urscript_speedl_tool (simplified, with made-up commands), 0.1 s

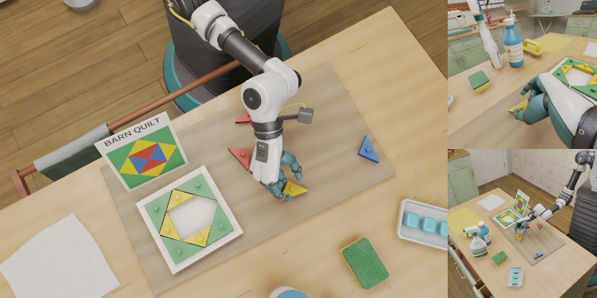R 148 905 151, 58 74 -33, -49 0 -87, 22, tips 15 21 124, 15 73 126, 6 43 74, -10 40 66, -21 39 59. Base. Camera 1850, 0 97 25, 100 0 0

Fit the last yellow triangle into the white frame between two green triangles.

speedl(in_tool([-0.037, 0.000, 0.040, 0.00, 0.00, 0.00]), a=5)
rq_move(216)
set_thumb([0.000, 0.025, 0.000])
set_index([0.001, -0.028, 0.000])
set_middle([0.000, 0.000, 0.000])
set_ring([0.000, 0.000, 0.000])
set_little([0.000, 0.000, 0.000])
set_base([0.000, 0.000, 0.00])
